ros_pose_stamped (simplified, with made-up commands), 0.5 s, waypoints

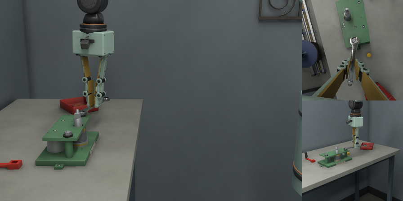R 403 -735 113, 1 -3 -100, 27 -96 3, 17. Base. Camera 1315 199 440, -78 -58 -25, -60 80 0
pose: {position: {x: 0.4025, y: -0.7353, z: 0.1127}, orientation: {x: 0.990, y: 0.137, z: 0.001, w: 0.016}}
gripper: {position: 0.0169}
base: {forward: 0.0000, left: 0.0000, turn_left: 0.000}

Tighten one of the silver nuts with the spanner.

pose: {position: {x: 0.3994, y: -0.6859, z: 0.1136}, orientation: {x: 0.992, y: -0.127, z: 0.000, w: -0.002}}
gripper: {position: 0.0082}
base: {forward: 0.0001, left: 0.0001, turn_left: 0.000}
